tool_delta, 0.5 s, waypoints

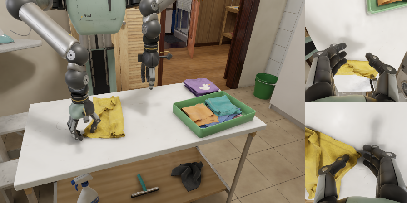R -248 556 681, 0 100 0, -86 0 -51, 34, tips 0 -26 144, 23 25 147, 0 25 147, -23 25 147. L 0 428 884, -1 100 0, 19 0 -98, 48, tips 0 34 145, 23 -33 147, 0 -33 147, -23 -32 147. Base. Camera 1374, 2 51 86, 100 -3 0

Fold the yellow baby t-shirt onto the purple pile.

R500495501500500500479t500514497i500491498m500491498r500490498 L500500500500500500501t500500500i500500500m500500500r500500500 B500500500
